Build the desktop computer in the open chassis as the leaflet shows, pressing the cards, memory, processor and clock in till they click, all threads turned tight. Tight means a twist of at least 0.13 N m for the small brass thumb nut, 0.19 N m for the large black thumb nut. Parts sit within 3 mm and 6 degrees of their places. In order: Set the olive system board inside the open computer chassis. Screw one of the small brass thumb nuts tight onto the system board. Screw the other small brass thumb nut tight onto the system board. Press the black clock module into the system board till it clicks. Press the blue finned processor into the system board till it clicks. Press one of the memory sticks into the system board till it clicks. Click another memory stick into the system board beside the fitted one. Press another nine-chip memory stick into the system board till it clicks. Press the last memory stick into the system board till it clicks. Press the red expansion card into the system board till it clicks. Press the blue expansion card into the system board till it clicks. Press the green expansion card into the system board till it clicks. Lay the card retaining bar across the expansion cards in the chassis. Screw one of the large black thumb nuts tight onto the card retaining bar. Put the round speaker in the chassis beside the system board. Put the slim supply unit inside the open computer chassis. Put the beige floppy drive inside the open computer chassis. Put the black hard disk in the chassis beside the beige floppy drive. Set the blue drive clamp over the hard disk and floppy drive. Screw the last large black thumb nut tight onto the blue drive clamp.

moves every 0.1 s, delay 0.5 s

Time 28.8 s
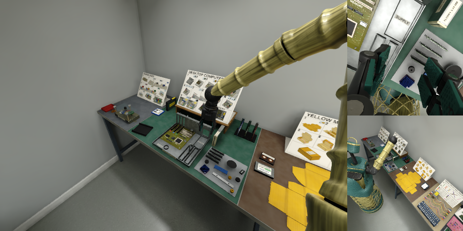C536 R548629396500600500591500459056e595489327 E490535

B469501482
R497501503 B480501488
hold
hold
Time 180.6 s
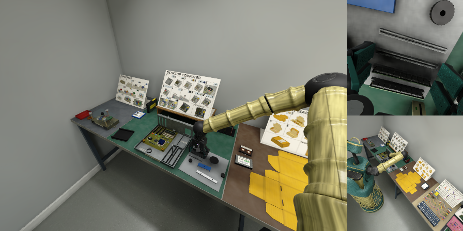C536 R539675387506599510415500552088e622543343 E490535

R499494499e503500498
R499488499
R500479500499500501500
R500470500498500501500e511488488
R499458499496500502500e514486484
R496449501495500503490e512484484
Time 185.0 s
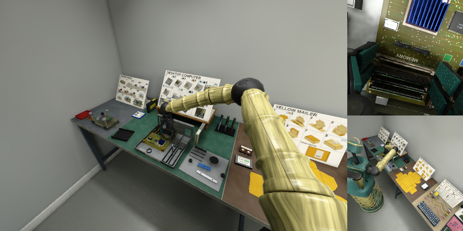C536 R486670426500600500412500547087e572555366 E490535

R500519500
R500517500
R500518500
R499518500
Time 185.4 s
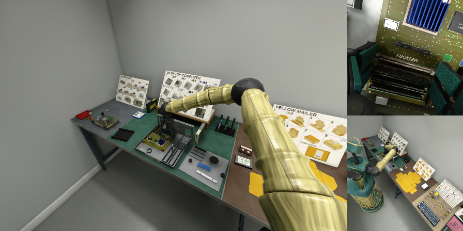C536 R486671427499600501412499547087e572555366 E490535

hold
hold
R499513500
R499507500
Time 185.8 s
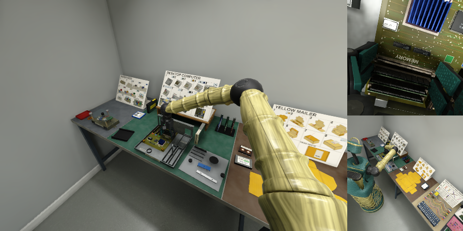C536 R485672427500600501412499547087e571555367 E490535

R499502500
R499498500
R499497500
R499497500
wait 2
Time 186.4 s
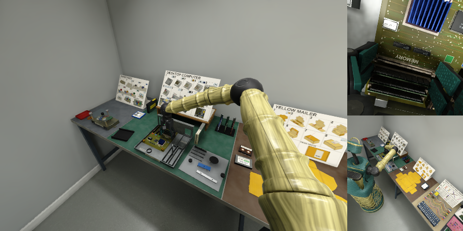C536 R486672426500600501412499547087e571555366 E490535

R499497500500500500510
R499497500500500500509
hold
hold
R501498500
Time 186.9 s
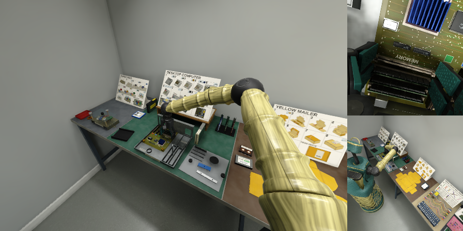C536 R486672426499600499412500547087e571555365 E490535

R500492499e503497499
R500484499e504493498
R500475499e505488497
R500474500e505487496
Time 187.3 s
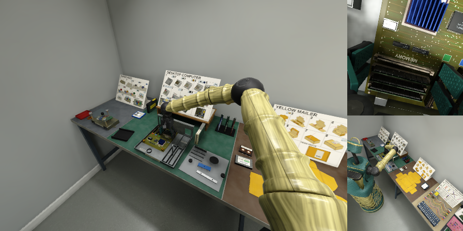C536 R486671426499600499412499547096e572554365 E490535

R500480500e503490497
R500489500e501495499
Re500498500
hold
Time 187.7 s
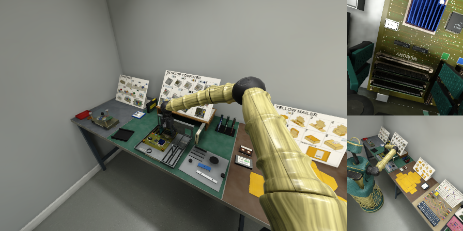C536 R486667426499600499412500547096e573553365 E490535

hold
hold
R499494499
R500488499
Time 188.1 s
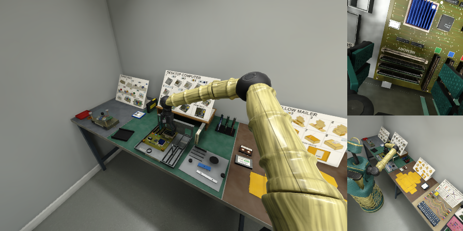C536 R486659426499600500412499547096e574548364 E490535

R502477498501500499500
R506469496501500499504e510482493
R518463489e524478488
R532465481500501500500e537476483
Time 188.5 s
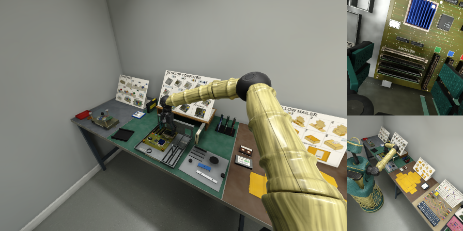C536 R486659426499600499412500547096e574548364 E490535

R545476474500502500500e547479479
R552490469e552486477
R555498468499502499500e555491474
R557500467e555494472
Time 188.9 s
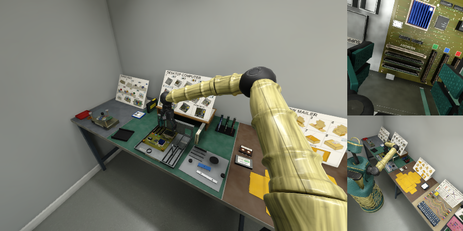C536 R487649425500600501412500547096e577542361 E490535

R557501467499501500500e554498470
R557504467499502500500e553501468
R551516470e545508473
R541528476499502499500e534514481
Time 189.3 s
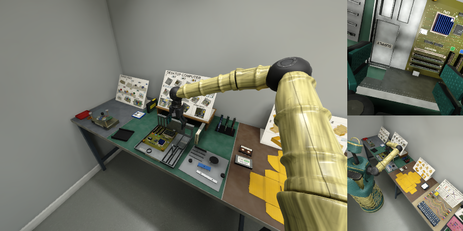C536 R505639415500600501412499548100e596533353 E490535

R524535486e517516494
R509535494e503514504
R501526498
R499515500
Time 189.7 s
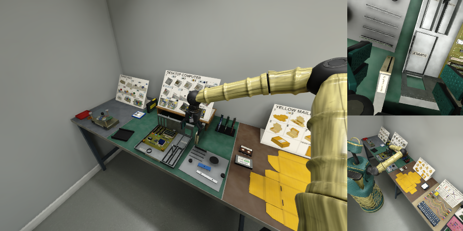C536 R529639402500600501414499551100e620532340 E490535

R500506499
hold
hold
R498499501
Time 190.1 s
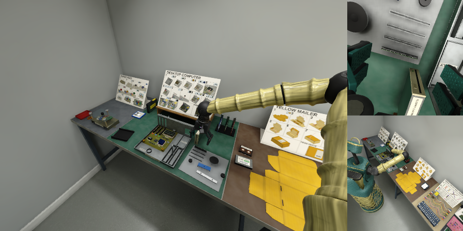C536 R541653395500600500415500552100e629538336 E490535

R498500500
R499504499501500500500
R500509498503500499500
R501517496505500497500
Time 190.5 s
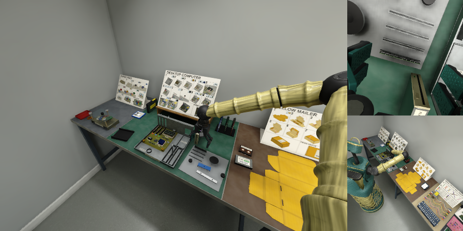C536 R542657395501600500415500552100e629539338 E490535

R502523495506500496500e495505506
R501523495505500497500
R501519497503500498500
R501516499502500499500
